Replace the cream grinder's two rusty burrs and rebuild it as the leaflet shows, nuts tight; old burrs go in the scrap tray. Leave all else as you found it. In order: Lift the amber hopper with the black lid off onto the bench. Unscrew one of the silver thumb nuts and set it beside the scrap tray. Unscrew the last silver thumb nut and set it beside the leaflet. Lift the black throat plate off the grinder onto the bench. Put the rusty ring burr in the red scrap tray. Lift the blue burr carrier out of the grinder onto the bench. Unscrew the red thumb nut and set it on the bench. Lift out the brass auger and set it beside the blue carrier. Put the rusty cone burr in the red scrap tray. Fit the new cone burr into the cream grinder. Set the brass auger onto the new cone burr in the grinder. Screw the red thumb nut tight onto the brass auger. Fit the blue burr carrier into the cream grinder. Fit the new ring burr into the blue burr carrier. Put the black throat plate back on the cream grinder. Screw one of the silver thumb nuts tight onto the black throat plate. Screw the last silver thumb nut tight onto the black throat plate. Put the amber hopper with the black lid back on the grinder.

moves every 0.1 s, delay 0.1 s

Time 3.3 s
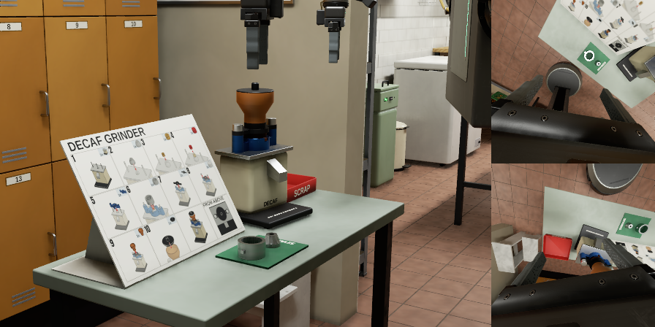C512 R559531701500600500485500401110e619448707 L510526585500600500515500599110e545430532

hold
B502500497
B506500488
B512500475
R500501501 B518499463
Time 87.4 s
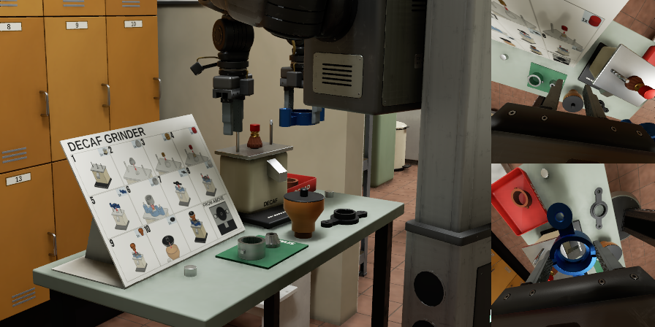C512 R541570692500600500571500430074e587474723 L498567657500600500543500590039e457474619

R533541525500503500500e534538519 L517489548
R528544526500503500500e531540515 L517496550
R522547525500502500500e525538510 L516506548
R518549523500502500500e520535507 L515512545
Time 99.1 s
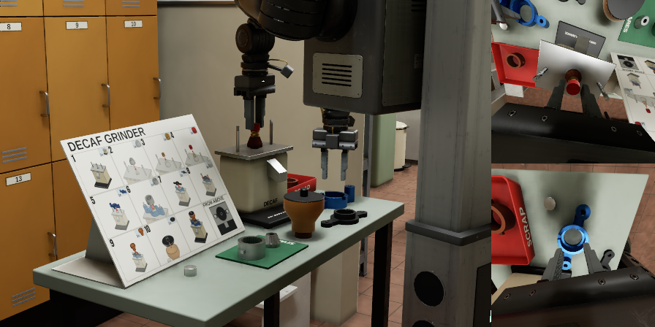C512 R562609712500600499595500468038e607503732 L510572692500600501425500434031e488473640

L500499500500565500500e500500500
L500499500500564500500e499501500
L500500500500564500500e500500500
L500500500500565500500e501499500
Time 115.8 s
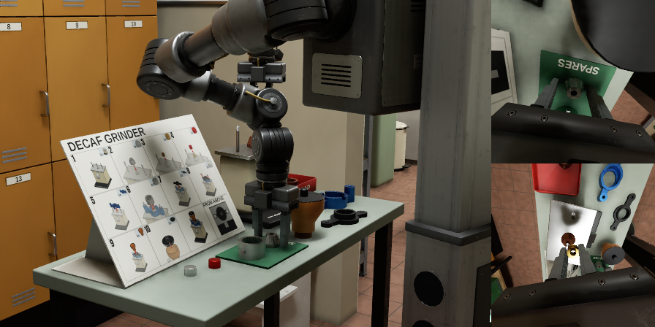C512 R518565692500600501598500480020e571472713 L518625626500600500583500445055e463530621

R553522504499479500500 L501500500
R551527503500480499500
R548532503500480499500
R545536503500481499500
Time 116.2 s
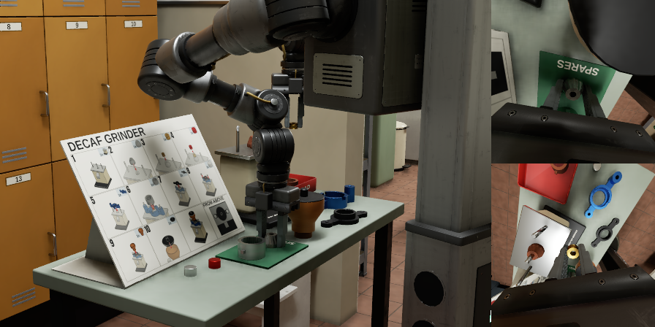C512 R536573693500600501600500505020e581475720 L519625626500600500583500445037e463530621

R543539503500483500500
R540541502500485500500e522528514 L500500500500500500494
R536544502500486500500e520531512
R533548502500487500500e519536510
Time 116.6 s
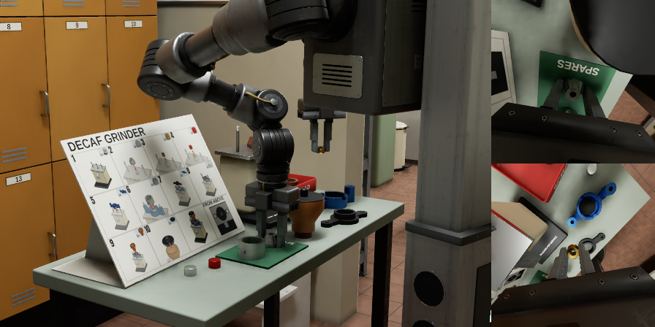C512 R555592694500600500595500530020e593489728 L519625626500600500583500445037e463530621

R528551502500489500500e517541507
R523552502500491500500e517548504
R516551501500493500500e519551503
R511547501500495500500e514545499
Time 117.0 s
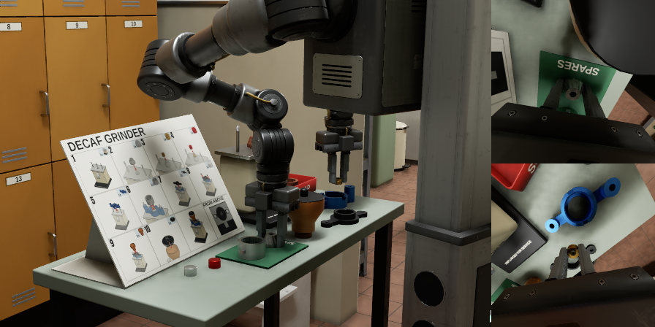C512 R564612695500600500590500543020e600507730 L519625626500600500583500445037e463530621

R506537501e507532497
R503528500e501521496
R501519500
R500514499
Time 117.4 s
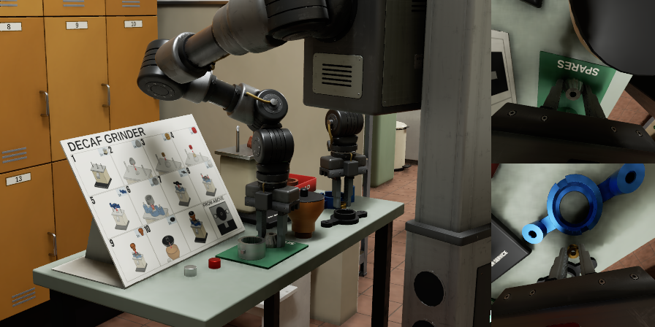C512 R566625695500600500589500545020e601518729 L519625626500600500583500445037e463530621

R500508499
hold
hold
R500500500
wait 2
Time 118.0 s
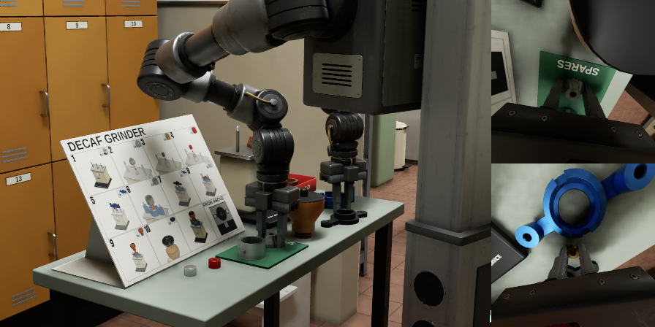C512 R566627695500600500589500545020e601519728 L519625626500600500583500445037e463530621

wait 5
R500500500500500500517
hold
hold
hold
R500498500
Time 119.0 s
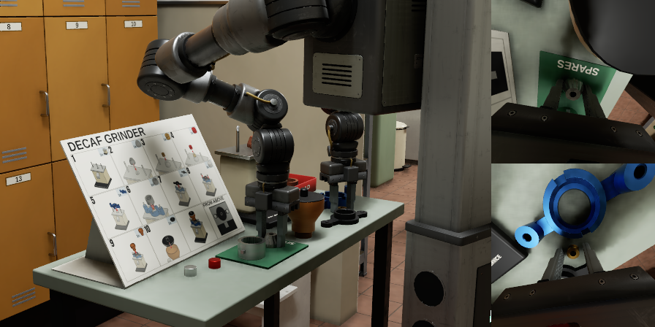C512 R566627695500600500589500545037e601519728 L519625626500600500583500445037e463530621

R499491500
R499482500
R497470499
R495460499500501500517
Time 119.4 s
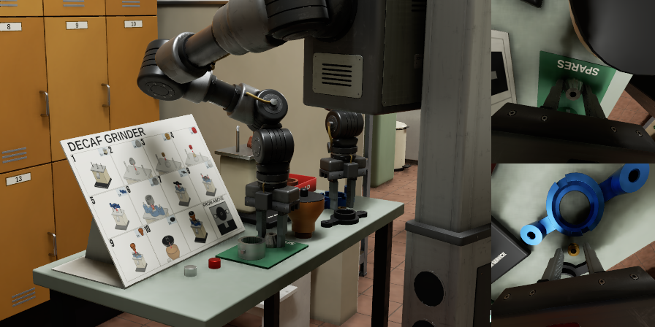C512 R566622695500600500589500545037e601514729 L519625626500600500583500445037e463530621

R491452499500503500500
R486450499500504500500e489458501
R482448499500505500500e486456498
R479449498500505499500
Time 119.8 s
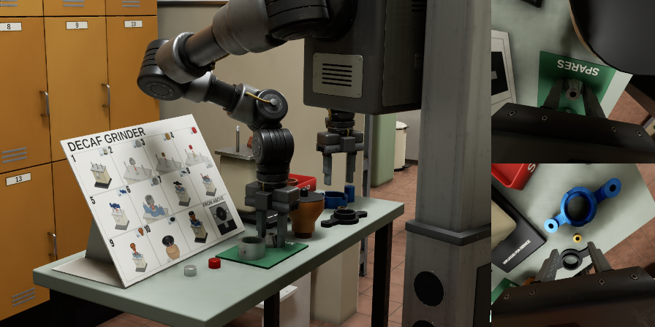C512 R562605694499600500591501542054e600503730 L519625626500600500583500445037e463530621

R477450498500506499500
R475451498500507499500
R472452498500508500500
R470455498500508500500
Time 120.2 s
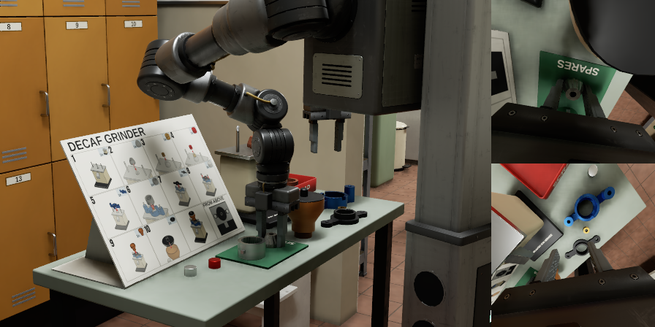C512 R552582694500600500595500532054e593483727 L519625626500600500583500445037e463530621

R467456498500508500500
R463459497500509500500e480468484
R458464497500511500500
R454473496500512500500e469476476
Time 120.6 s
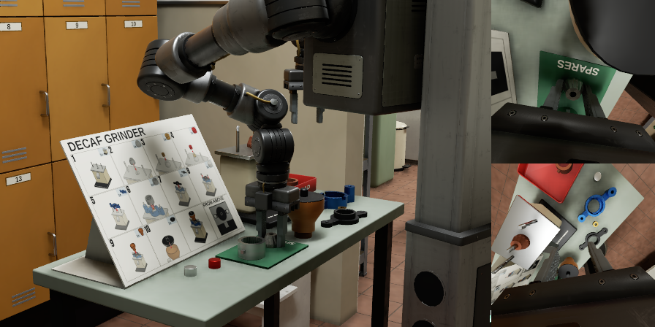C512 R540567693500600500597500522054e587474723 L519625626500600500583500445037e463530621

R451489496500513500500e464487475
R451505497500513500500e461501476
R456524497500512500500e462519481
R465536498500510500500e467528485
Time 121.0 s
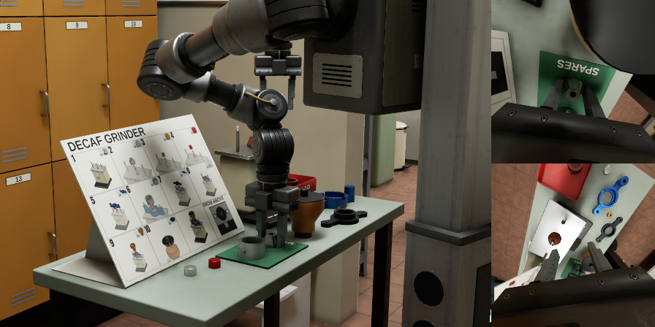C512 R519562692500600500600500503054e569470712 L519625626500600500583500445037e463530621

R477534499500507501500
R486526500
R495513500
R499505500
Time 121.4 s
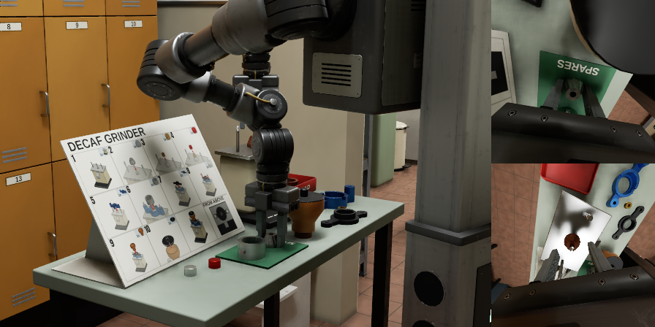C512 R510574691500600500600500494054e563479709 L518625626500600500583500445037e463530621

hold
hold
R501501500
R501504500
R500508500
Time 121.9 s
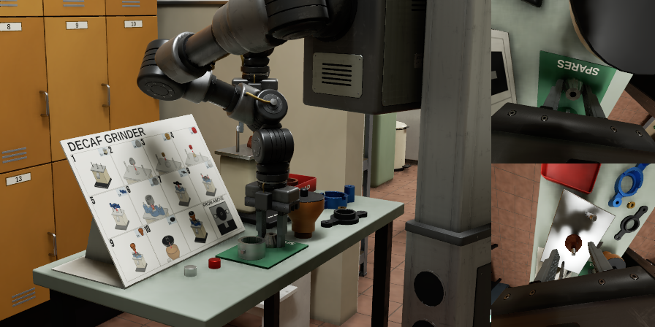C512 R510575691500600500600500495054e563479709 L518625626500600500583500445037e463530621

R500515500
R500519500
R500517500
R500512500500501500500
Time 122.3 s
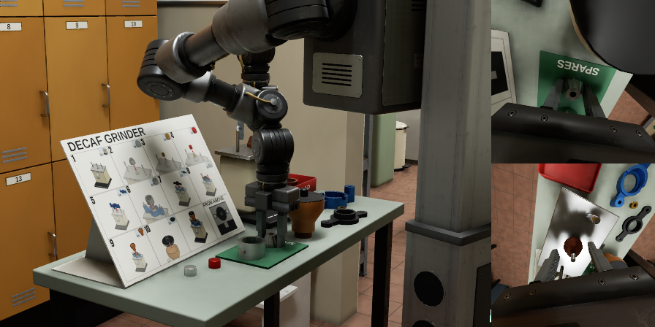C512 R510580691500600500600500495054e562483709 L518625626500600500583500445037e463530621

hold
R500502500
hold
R500500500500500500479
hold
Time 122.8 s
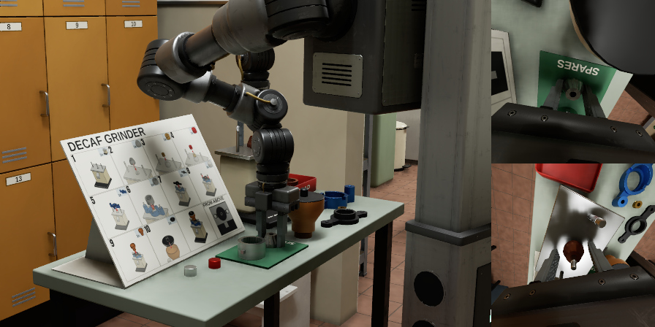C512 R510583691500600500600500494054e561485709 L518625626500600500583500445037e463530621

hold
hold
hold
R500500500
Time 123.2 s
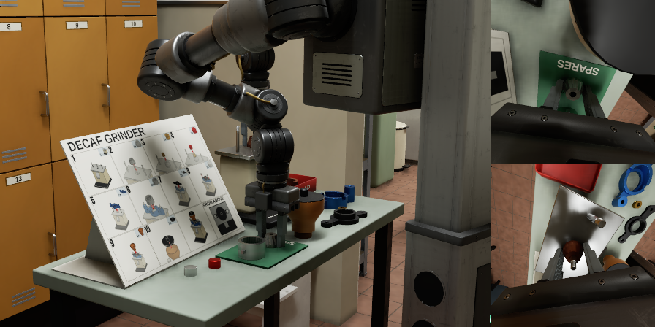C512 R510583691500600500600500494037e561485709 L518625626500600500583500445037e463530621

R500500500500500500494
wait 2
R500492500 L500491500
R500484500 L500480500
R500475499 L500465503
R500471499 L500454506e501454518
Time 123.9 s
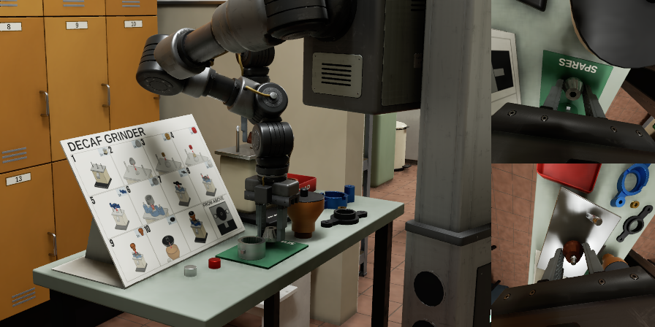C512 R510578691500600500600500494038e562482709 L518618626500600500583500445037e463525623

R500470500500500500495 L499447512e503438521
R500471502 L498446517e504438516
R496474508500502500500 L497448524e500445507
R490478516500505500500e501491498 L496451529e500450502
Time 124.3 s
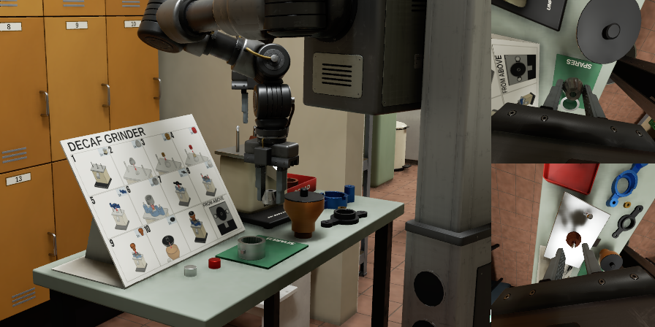C512 R509566693500600500600500493033e564474709 L518597633500600500583500445037e463502629

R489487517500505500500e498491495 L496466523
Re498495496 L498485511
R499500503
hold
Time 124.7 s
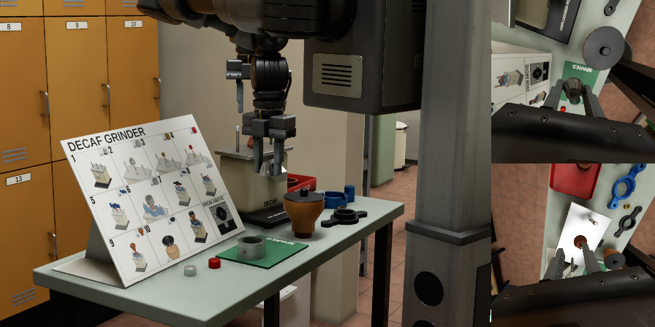C512 R507563697500600500599500488033e564472708 L517588639500600500583500445037e463493629

hold
R502505497500500500522
R504511493
R506519489
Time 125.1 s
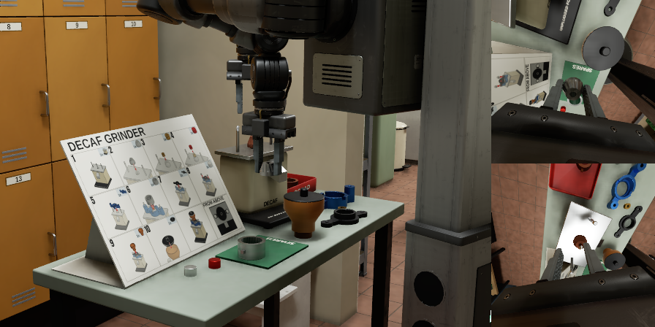C512 R507565696500600500599500488053e564473708 L517588639500600500583500445037e463493629

R508524487
R508524488
R505517492
R502509496
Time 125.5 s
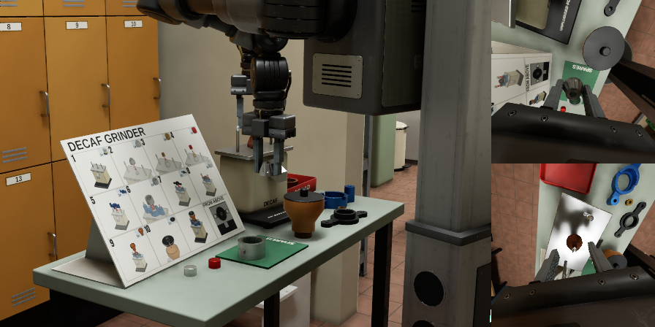C512 R510574692500600500599500488055e563479709 L517589639500600500583500445037e463493629

hold
hold
hold
R500503500
R500508500
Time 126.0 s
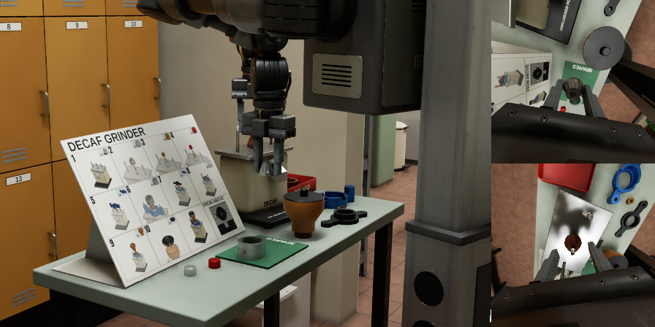C512 R510575691500600500599500488055e563480709 L517589639500600500583500445037e463493629

R500515500
R500519500
R500517501
R500513500
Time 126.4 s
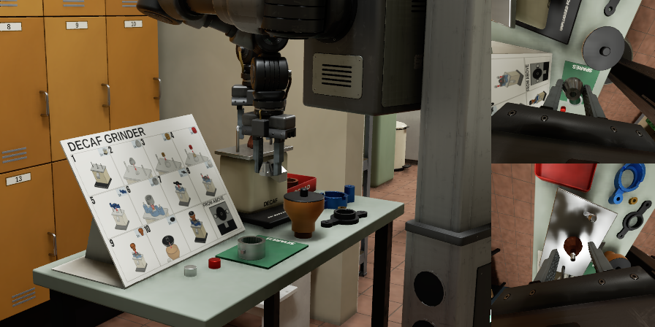C512 R510581691500600500599500489055e562485710 L517589639500600500583500445037e463493629

R500506500
hold
hold
R501500500500500500476
hold
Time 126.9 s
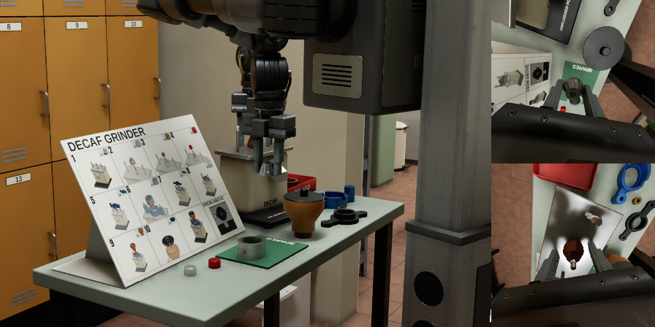C512 R510583691500600500599500489055e562486710 L517589639500600500583500445037e463493629

hold
hold
hold
hold
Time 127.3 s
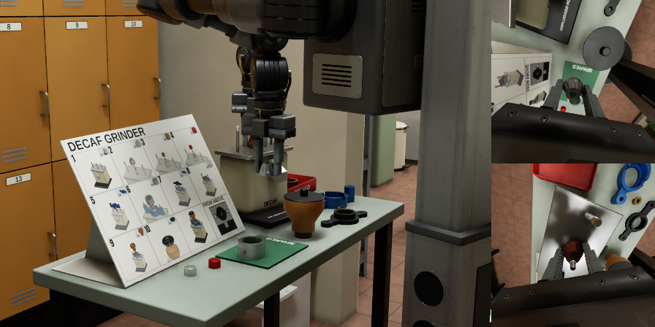C512 R510583691500600500599500488037e562486710 L517589639500600500583500445037e463493629

R500500499500500500493
hold
hold
R500499500500500500504
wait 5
R500491500
R500482500
R500475499
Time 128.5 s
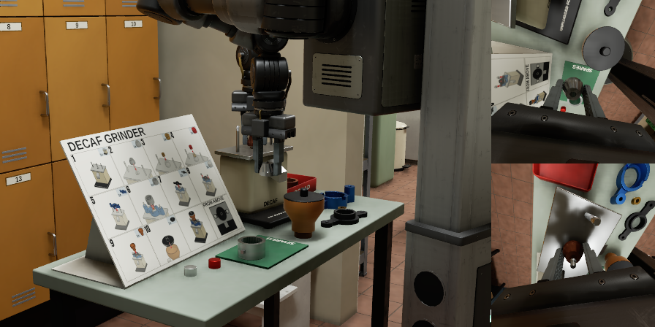C512 R510580691500600500599500488037e562484710 L517589639500600500583500445037e463493629

R500472499e504478498
R500470500
R500471501
R495473507500502500500
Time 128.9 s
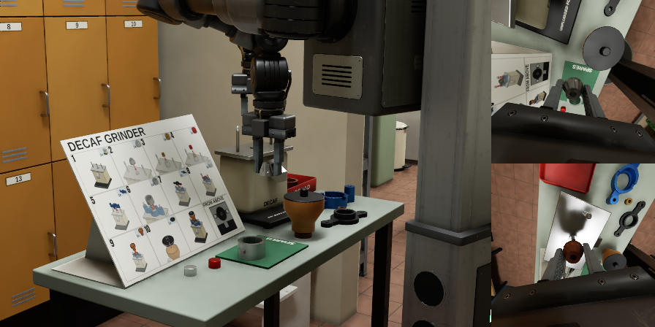C512 R510569691500600500599500488037e564475709 L517589639500600500583500445037e463493629

R490476516500505500500 L500498501
R484487531500509500500 L499491506
R482501544500512500500 L498481514
R488515550500514500500 L496471527
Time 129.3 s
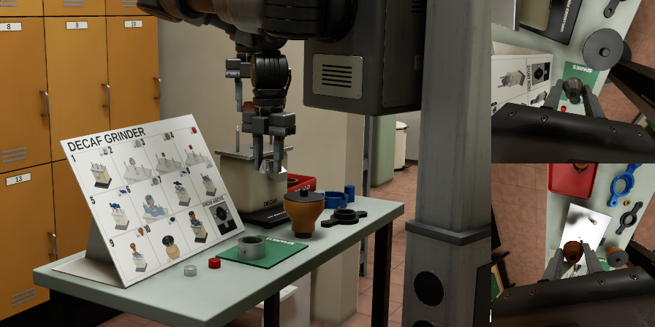C512 R504563703500600500597500478037e563474707 L516585641500600500583500445037e463490629

R496523551500515500500 L496464537
R507531547501515500500 L495463544e509467501
R515537541501513500500 L495465547e517462504
R521542534501511501500 L494470551e521467507
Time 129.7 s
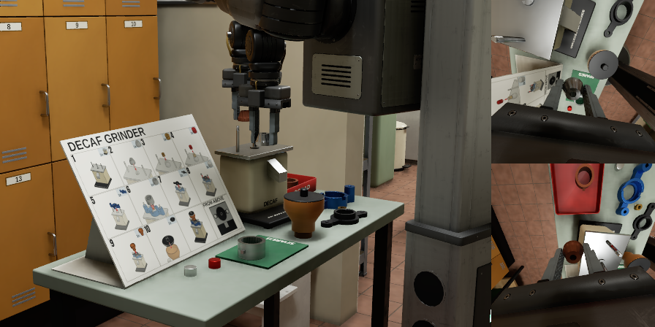C512 R506575721501600500591499459037e563484710 L514571657500600499584499445037e467477629

R523545529501510501500 L493475554e524477510
R523547522500509500500 L493482556501500500500
R521550518500507500500 L492488556
R517552513500505500500 L492498549
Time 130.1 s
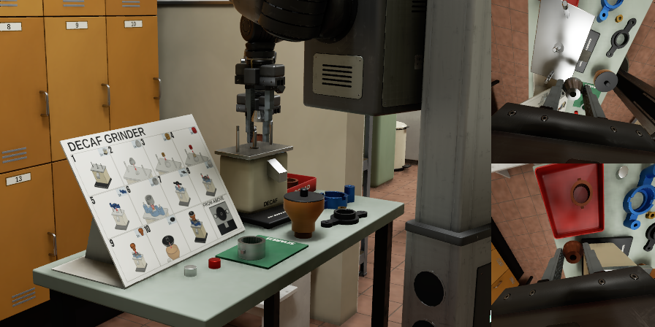C512 R515594731500600500585500448037e568497716 L512563680500600499583499445037e477471634

R512551509500503500500e500535499 L494507539
R508542505501502500500e498528496 L497513524
R503529501e497521496 L498515511
R501515499e498513498 L499511502
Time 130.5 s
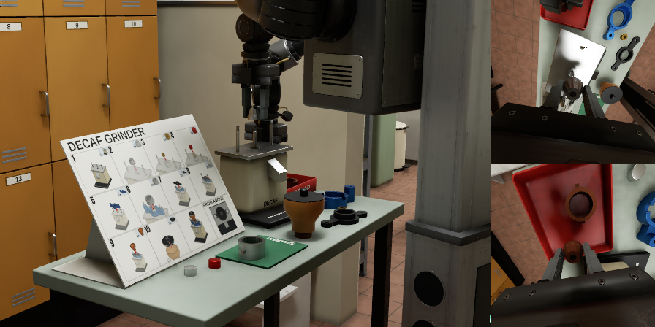C512 R518611734500600500584500445037e568509715 L510567691500600500583500445037e485475639

R500505499e499504499 L500504499
hold
hold
hold
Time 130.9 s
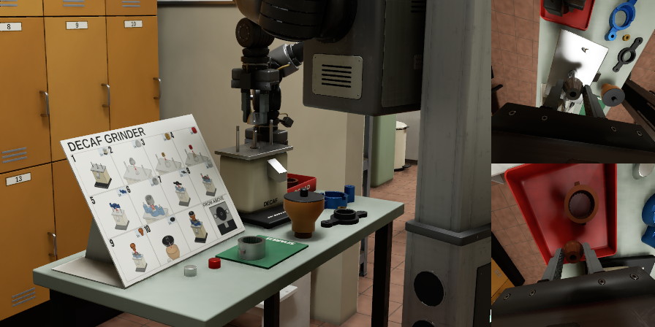C512 R518613734500600500584500445037e568510714 L510569691500600500583500445037e485476640

R500506499
R500513499
R500519499
R500520500
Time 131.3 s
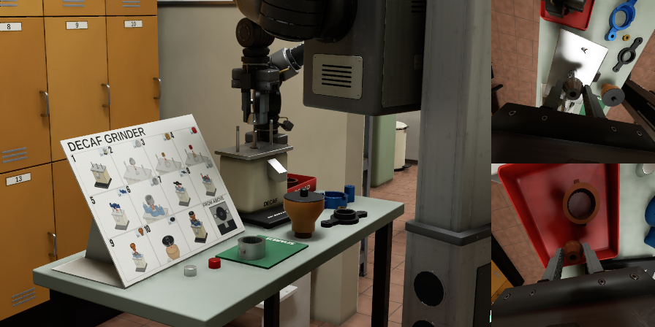C512 R518618733500600500584500445037e567514713 L510569691500600500583500445037e485476640

R500518500e497520492
R500514500
R501511500
R500509499
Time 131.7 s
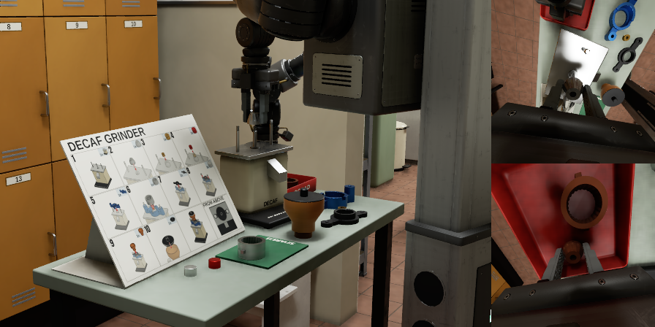C512 R518624733500600500584500445037e566521710 L510569691500600500583500445037e484476640

R500505500
hold
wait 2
R500500499500500500518
hold
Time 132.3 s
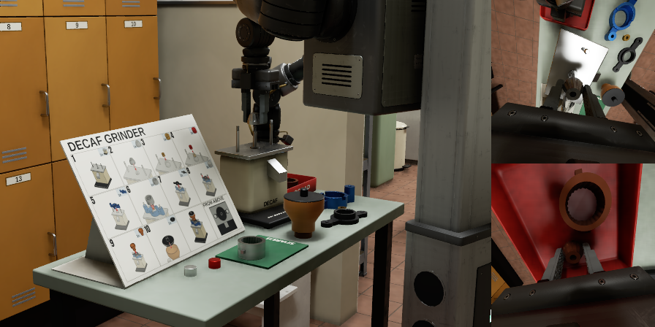C512 R518626734500600500584500445037e565522709 L510569691500600500583500445037e484476640

hold
hold
R500499500
hold
R500495500
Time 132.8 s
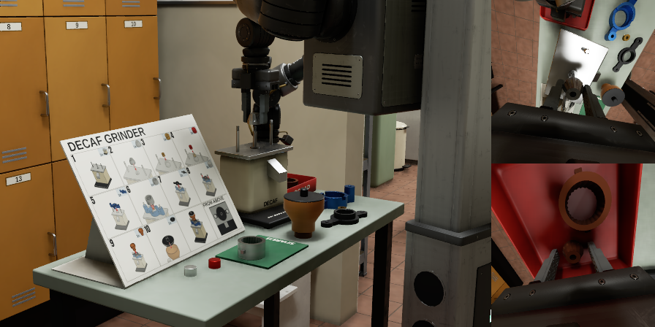C512 R518626733500600500584500445055e565522709 L510569691500600500583500445037e484476640

R500488500
R501479500
R502472500
R511469502500495500483
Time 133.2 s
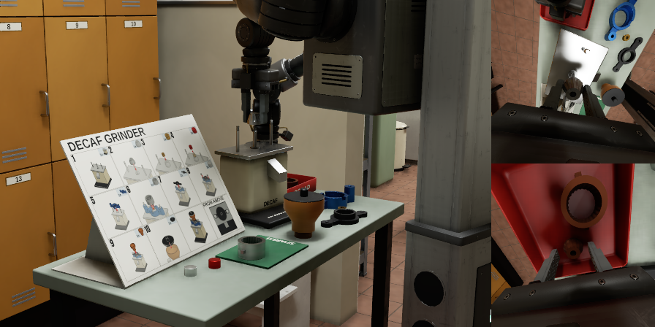C512 R518620733500600500584500445055e568516713 L510569691500600500583500445037e484476640

R525468504499487500500
R540471504499480500500
R547475501499475500500
R550478495500472500500e546467525
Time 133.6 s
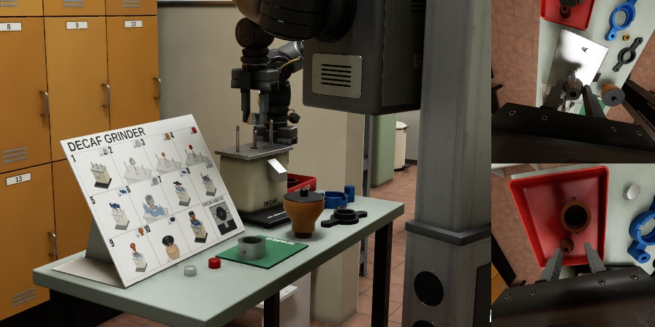C512 R529608735500600500593500462038e583504724 L510569691500600500583500445037e484476640

R549479487500469500500
R544481477499469499500
R540482469499469499500e534480510
R535482463500470499500e531488508
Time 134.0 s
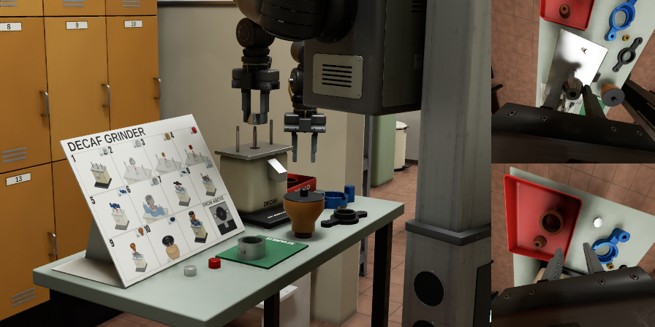C512 R548600728500600500600500504038e599493730 L510569691500600500583500445037e484476640

R529483459500471500500e523489505
R522485462499476500500
R514488469499483499500
R507493480500490499500
